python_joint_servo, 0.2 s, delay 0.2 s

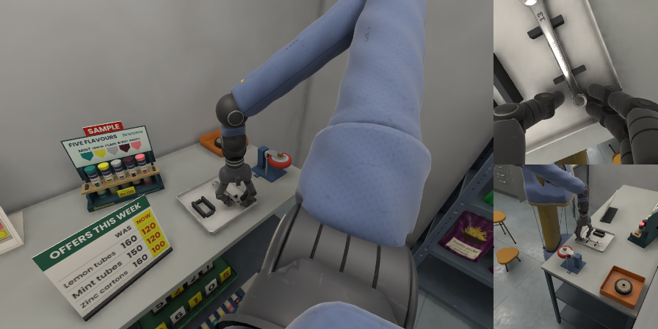R joints 4 123 -26 139 -53 3 -90, 395 -574 29, 3 -6 -100, -74 -67 2, 31, tips 0 -27 176, 15 26 178, -15 26 178. Torso joints 596. Base. Head -62 34. Camera 94 -87 581, 39 -73 -56, -88 -47 0
arm.servo_j([0.062, 2.148, -0.456, 2.420, -0.924, 0.055, -1.567])
arm.gripper.move(0.031)
arm.move_thumb(0.000, -0.027, 0.176)
arm.move_index(0.015, 0.026, 0.178)
arm.move_middle(-0.015, 0.026, 0.178)
torso.move(0.596)
base.move(0.000, 0.000, 0.000)
head.move(-1.084, 0.591)

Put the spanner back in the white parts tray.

arm.servo_j([0.086, 2.170, -0.455, 2.424, -0.928, 0.085, -1.566])
arm.move_middle(-0.015, 0.027, 0.178)
head.move(-1.083, 0.591)
